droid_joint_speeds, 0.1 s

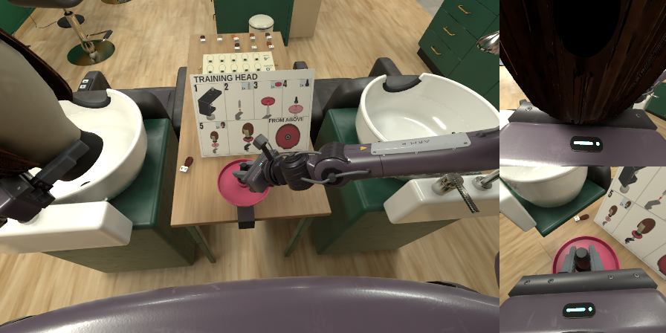R joints 79 45 -118 113 -5 -21 -100, 482 -3 185, 47 61 -64, 79 -61 1, 23. L joints 53 122 -101 140 41 31 -107, 387 271 462, 76 -64 11, -65 -76 0, 58. Torso joints 858. Base. Head -4 57. Camera 125 -3 755, 54 -4 -84, -7 -100 0

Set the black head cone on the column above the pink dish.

[-0.01, -0.01, 0.00, -0.02, -0.01, 0.00, 0.01, 0.88, 0.00, 0.00, 0.00, -0.01, 0.00, 0.01, 0.00, 0.56, 0.000, 0.000, 0.000, 0.00, 0.00, 0.00]
